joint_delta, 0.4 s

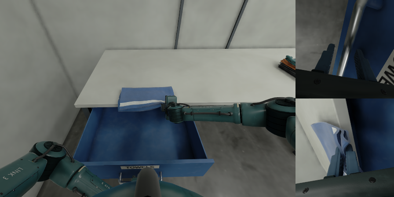R joints 73 27 -107 87 10 -56 10, 622 -106 837, 83 3 -56, -56 0 -83, 7. L joints 48 15 -122 108 0 -90 32, 289 34 687, 62 0 -78, 78 2 62, 40. Torso joints 399. Base. Head 0 42. Camera 113 0 1334, 74 0 -67, 0 -100 0

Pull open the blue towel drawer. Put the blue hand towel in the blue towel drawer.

R501500500500504501498497 L526522520603565450483504 B500500500 E500499
